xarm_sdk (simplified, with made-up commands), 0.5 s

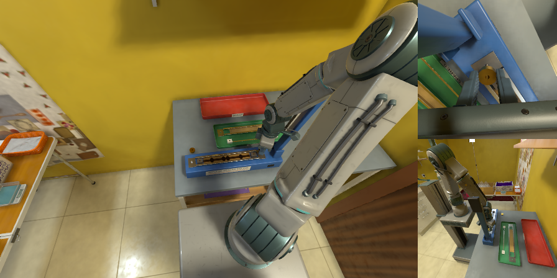R 379 -147 106, 0 -1 -100, -88 48 0, 25. Base. Head -8 54. Camera -4 140 760, 58 -8 -81, -14 -99 0
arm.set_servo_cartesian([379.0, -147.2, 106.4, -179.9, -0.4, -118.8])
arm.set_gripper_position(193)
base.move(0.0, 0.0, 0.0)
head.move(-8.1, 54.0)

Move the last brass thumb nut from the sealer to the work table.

arm.set_servo_cartesian([424.6, -69.1, 111.1, -180.0, -0.4, -118.8])
arm.set_gripper_position(85)
